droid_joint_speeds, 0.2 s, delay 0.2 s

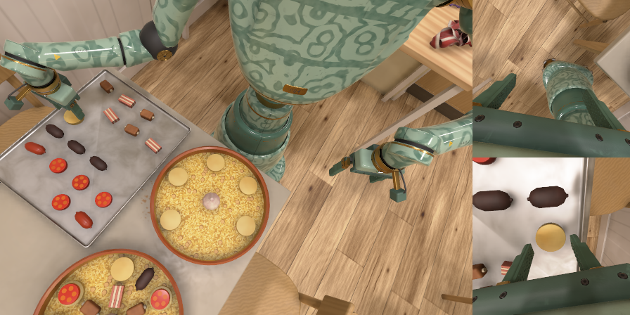R joints 6 16 61 84 145 122 -85, 207 -605 795, 0 1 -100, -31 -95 -1, 61. L joints 32 52 -60 128 87 -114 103, 301 217 890, 0 -1 -100, 0 -100 1, 110. Torso joints 401. Base. Camera 554 -181 1518, -36 10 -93, -12 98 15

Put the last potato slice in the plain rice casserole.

[0.05, -0.02, 0.04, -0.13, 0.04, -0.18, 0.00, 0.39, 0.00, 0.00, 0.00, 0.00, 0.00, 0.00, 0.00, 0.00, 0.000, 0.000, 0.000, 0.00]
